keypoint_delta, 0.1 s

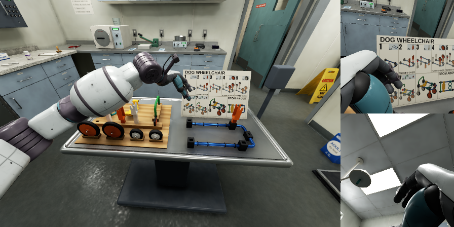R 579 203 306, -78 -13 61, 16 -99 -1, 50, tips 22 23 153, 30 93 155, 6 93 155. L 84 286 563, 64 77 -2, -6 2 -100, 51, tips 22 -22 153, 34 -94 155, 9 -94 154. Base. Head 3 36. Camera 511, 0 59 81, 100 0 0

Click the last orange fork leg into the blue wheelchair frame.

R500500500499505500501496500i500500500m500500500 L449498502495504493496505502t500499500i500500500m500500500 B500500500 E499501
